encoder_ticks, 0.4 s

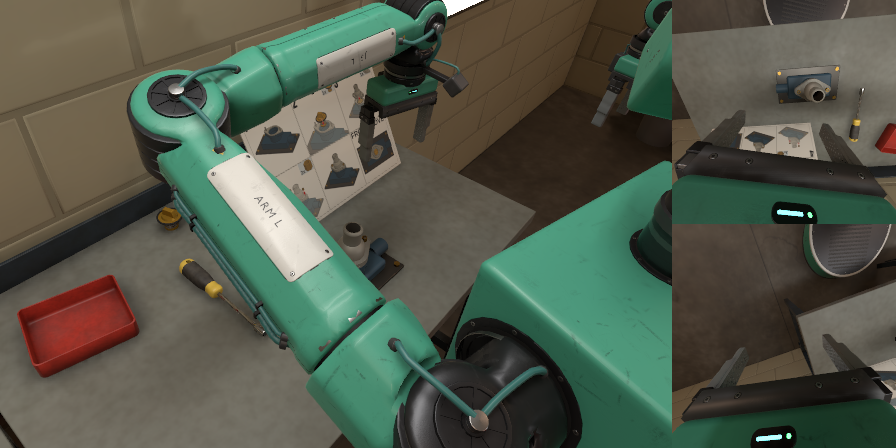R joints -35 82 62 110 98 -115 11, 387 -567 259, 1 9 -100, -10 99 9, 110. L joints 106 11 -85 95 -73 97 -94, 498 -63 286, 0 0 -100, 0 100 0, 110. Torso joints 595. Base. Camera -11 444 738, 58 -46 -67, -57 -82 6
1647,2985,2753,3299,3168,743,2179,110,3256,2169,1085,3129,1213,3148,980,110,595,0,0,2048

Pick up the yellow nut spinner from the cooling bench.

1795,2964,2608,3297,3181,749,2138,110,3255,2169,1084,3130,1212,3147,980,110,595,0,0,2048
